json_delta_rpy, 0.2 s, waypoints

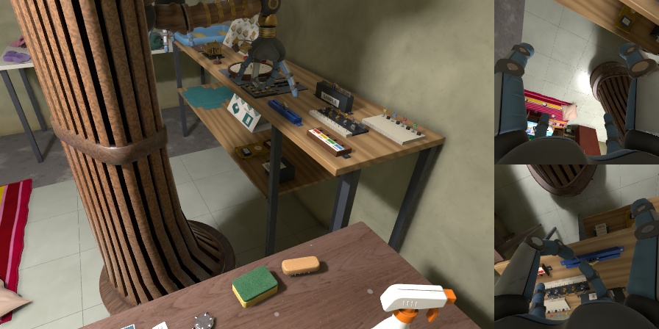R 397 -221 1037, 0 0 -100, 100 1 0, 21, tips 0 -21 162, 126 0 171, 0 20 163, -126 0 172. L 551 462 1070, 0 0 -100, 64 -77 0, 195, tips 0 110 179, 110 0 179, 0 -110 179, -110 0 179. Base. Camera -561 -851 1447, 67 50 -55, 60 -80 0

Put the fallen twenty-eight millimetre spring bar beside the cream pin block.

{"right": {"position": {"x": -0.5, "y": 0.3, "z": 0.4}, "grip": 0.03, "thumb": {"thumb_x": 0.0, "thumb_y": 2.7, "thumb_z": -1.8}, "index": {"index_x": 0.8, "index_y": 0.0, "index_z": 0.1}, "middle": {"middle_x": 0.0, "middle_y": -3.9, "middle_z": -2.4}, "ring": {"ring_x": -0.1, "ring_y": 0.0, "ring_z": -0.1}}, "left": {"position": {"x": -0.9, "y": 0.3, "z": 0.4}, "rotation": {"roll": 0.1, "pitch": 0.1, "yaw": 0.0}}, "base": {"forward": 42.1, "left": -11.2, "turn_left": -6.0}}
